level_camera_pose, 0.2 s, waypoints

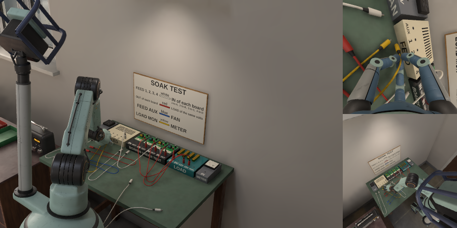R -331 1090 1808, 16 64 75, 92 -37 12, 2, tips 0 -7 146, 11 5 148, -7 4 146. Base. Camera 1131, 1 45 89, 100 -3 0
R417772702516564575592463512002t500500500i500500500m500500500 B500500500

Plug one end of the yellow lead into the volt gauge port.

R417768700516565575592464512000t500501500i495498498m502499499
